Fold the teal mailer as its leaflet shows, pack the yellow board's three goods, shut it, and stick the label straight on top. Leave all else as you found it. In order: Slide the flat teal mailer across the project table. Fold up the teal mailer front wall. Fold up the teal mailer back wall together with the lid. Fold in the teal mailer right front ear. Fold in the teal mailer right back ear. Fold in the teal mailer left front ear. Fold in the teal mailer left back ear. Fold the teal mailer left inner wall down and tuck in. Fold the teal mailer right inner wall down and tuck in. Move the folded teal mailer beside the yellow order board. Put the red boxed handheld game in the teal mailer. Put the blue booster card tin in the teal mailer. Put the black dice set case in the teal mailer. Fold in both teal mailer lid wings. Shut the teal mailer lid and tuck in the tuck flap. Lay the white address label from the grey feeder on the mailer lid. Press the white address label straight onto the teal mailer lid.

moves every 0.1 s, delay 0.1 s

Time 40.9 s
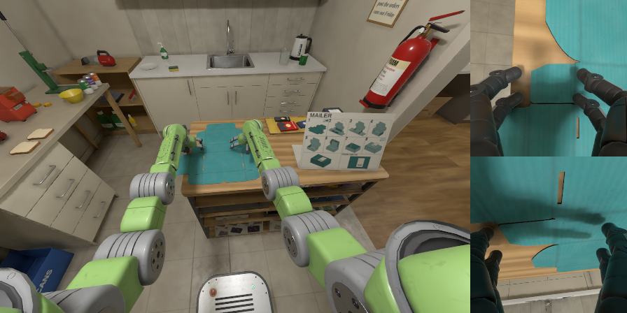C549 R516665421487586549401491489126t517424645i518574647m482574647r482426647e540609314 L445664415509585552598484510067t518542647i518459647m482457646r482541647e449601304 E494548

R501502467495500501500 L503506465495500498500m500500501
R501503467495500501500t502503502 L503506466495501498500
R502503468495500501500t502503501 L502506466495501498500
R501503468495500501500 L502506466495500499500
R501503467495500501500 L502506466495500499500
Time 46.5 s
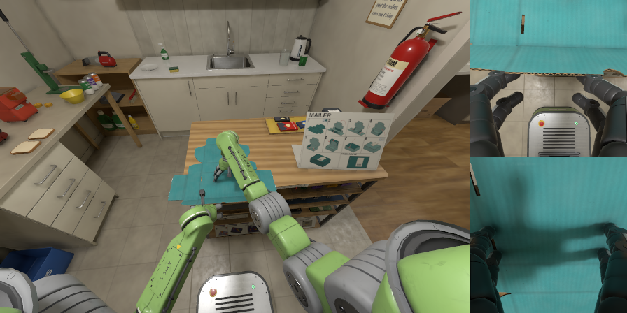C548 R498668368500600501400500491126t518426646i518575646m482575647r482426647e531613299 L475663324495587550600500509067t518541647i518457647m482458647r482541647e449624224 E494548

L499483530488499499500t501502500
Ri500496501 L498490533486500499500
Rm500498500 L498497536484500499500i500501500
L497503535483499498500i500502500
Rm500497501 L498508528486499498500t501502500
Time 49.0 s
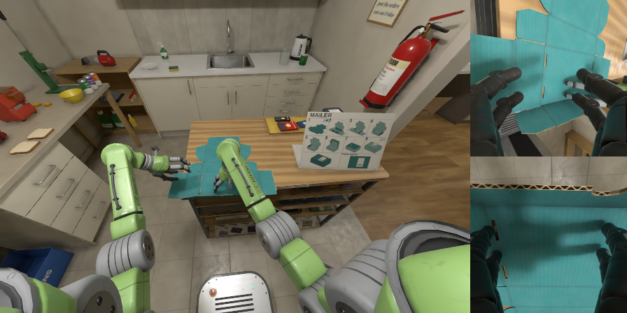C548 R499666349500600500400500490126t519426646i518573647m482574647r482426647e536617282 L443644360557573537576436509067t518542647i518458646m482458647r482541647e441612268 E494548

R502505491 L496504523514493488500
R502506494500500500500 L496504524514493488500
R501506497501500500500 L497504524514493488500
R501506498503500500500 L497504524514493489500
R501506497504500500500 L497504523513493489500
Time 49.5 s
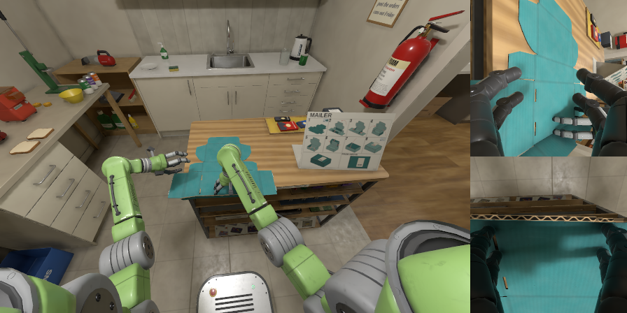C548 R500668347500600502400500490126t519425646i518574647m482574647r482426647e537619279 L441645374565548559560420499067t518542647i518458646m482458647r482541647e438618270 E494548

R501507497505500500500 L497505523513493488500
R501508498506500501500 L497505524514493488500
R501508498507500501500 L498505525514492489500
R501509498507500500500t499502501i500501500 L498506526513492489500
R501509498507500500500 L500510527511494490500
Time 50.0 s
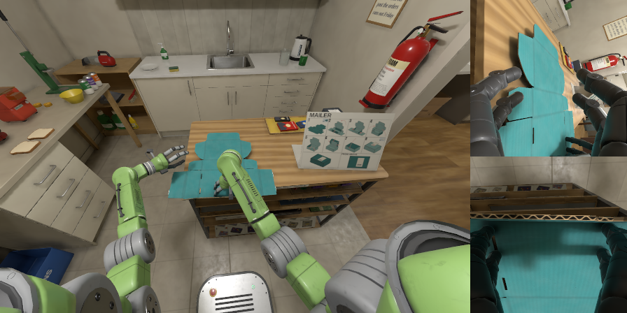C548 R500668347499599514400500490126t519425646i518574646m482574647r482425646e539623274 L437646388564518575543411485067t518542647i518458646m482458647r482541647e435623275 E494548

R501509498506500500500 L502512525508495492500
R501508499503500500500 L503509515504497496500
Rt500502501 L503505505
R501508500 L503501500500499500500
Rt500503501
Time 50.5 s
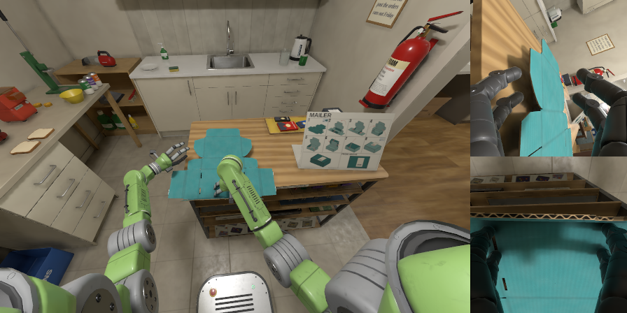C548 R500669347498598520400500491126t518425646i518574647m482574647r482425646e541625271 L437648395562507578537409479067t518542647i518458646m482458647r482541647e434624280 E494548

L502501500
R501508500500500500500r500502501 L503505506
R501509499503500500500 L506516520501500500500
R501509499505500500500m500499500 L512523529
L520516521
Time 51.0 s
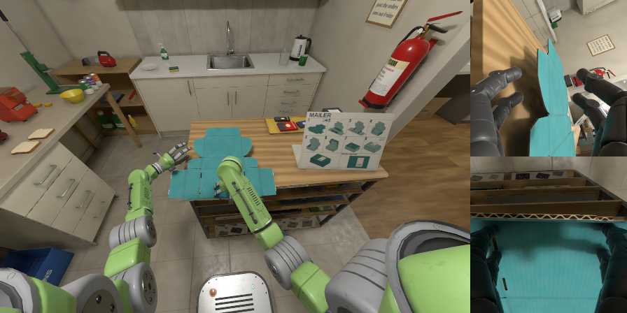C548 R500669347498597525400500491126t518426646i518574647m482574646r482426646e542626269 L440654401562506578537410478067t518542647i518458646m482458647r482541647e432622288 E494548

L527506509
R501508500500500500500 L530501502
L530500502
Rt500503501m500499501 L529500503
R500506502497500500500 L526500503
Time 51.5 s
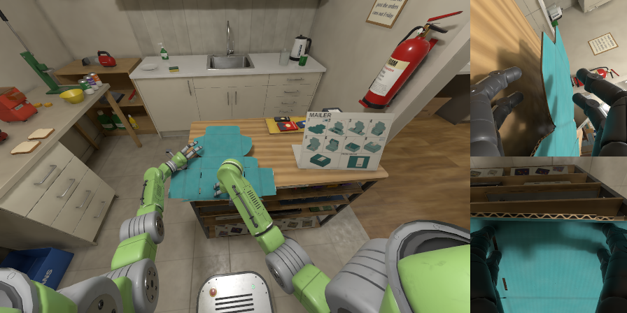C548 R500669347498596526400500491126t519426646i518574647m482575646r482426646e542627268 L454655404561507579537410479067t518542647i518458646m482458647r482541647e439624287 E494548

R500498505493500499500 L515500501
R499490512491500499500t499503501m500498501r500502501
R498485525496500500500 L501500500
R498485533t500499500m500499500r500499500
R498492531t500498499i500499500m500500499 L501499498
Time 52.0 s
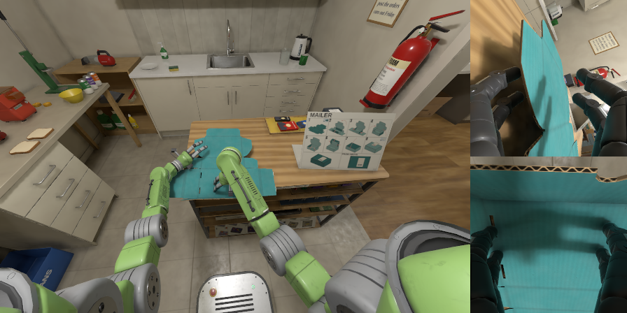C549 R499664355499598518400500490126t518428647i518575646m482573647r482427647e537621278 L458655404561507579537410479067t518542647i518458646m482459647r482541647e441625285 E494548

R499500526498500500500 Lm500500499
R499509516494500500500m500501500
R500515510490500499500m500501500
R500518506489500499500 Lm500499500
R500517505490500499500 L500499498500502500500m500498500
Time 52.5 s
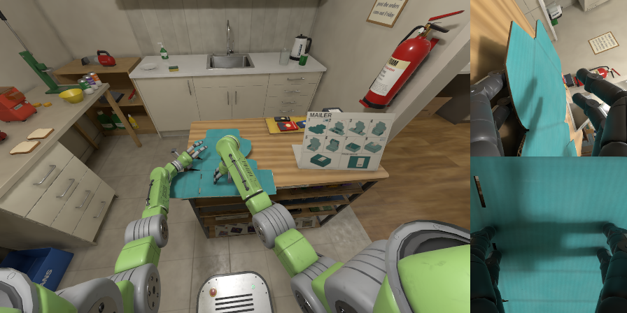C548 R498668364500600505400500490126t518426646i518575646m482574646r482426647e532615292 L458655404561507579537410479070t518542647i518456647m482460646r482541647e441625285 E494548

R501514502494500500500t500500501r500501500 L500497497501508503500i500503500
L500496495501514505500i500504500
R502513499499500500500i500498501r500502500 L500495495501517506500i500505500
Rt499502501 L501495492502517507500i500506500
Rm500499501r500503501 L502493487506515507500i500507500
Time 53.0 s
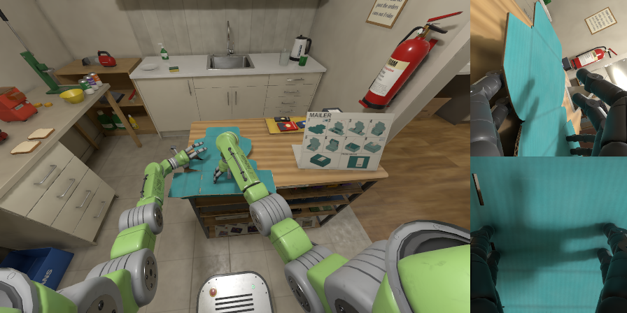C548 R498668366500600500400500490126t519424646i518575646m482575646r482424646e531612297 L458653401577510563538413467071t518542647i518455647m482457646r482541647e435618295 E494548

L503492482510513507500i500508500m500501501
Rt498503501i500498502r500504501 L504491481512512507500i500508500m500502501
Rr500504502 L504491480513512507500i500508500
Rt498503501i500497502 L503490480513512507500i500509499
R502513498500500500500t498504501m500498501 L503492481512511508500m500503500
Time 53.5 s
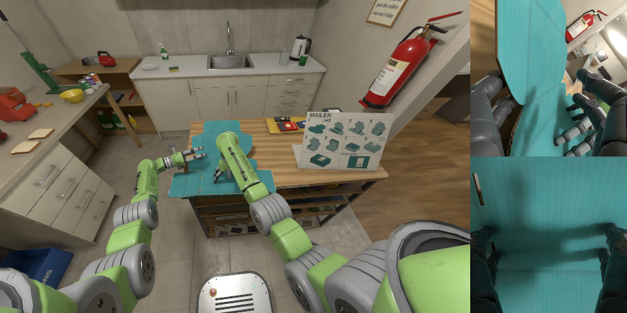C548 R498668366500600500400500490126t519425646i518575647m482575646r482425646e531612297 L460649391588509547539428442068t518542647i518458647m482457647r482541647e433618294 E494548

R502512498501500500500 L503496482511511508500m500503499
R502512498502500500500i500496501 L504500483511510509500m500504499
R502512498503500500500t498504502m500497501r500504502 L503501484510510509500
R502512498504500500500 L503501484510510509500
R502512498503500500500i500495502 L503501484510509509500i500504500
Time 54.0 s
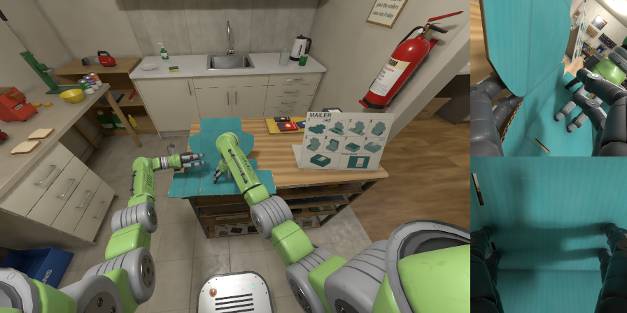C548 R498668366500600504400501491126t519425646i518576646m482575646r482426647e532614295 L461648381593516533537449422065t518542647i518460646m482457647r482541647e433618293 E494548

R502512498503500501500t497505502m500497501r500504501 L504503485510508510500m500505500
R502513498503500501500i500494502 L503505489512505509500i500502501
Rm500498501 L503507492514503509500
R502513499502500500500t498506503 L503508494515502508500i500501500m500506500
R502513499503499500500t498507503i500494503m500501500r500501500 L502508494515501508500
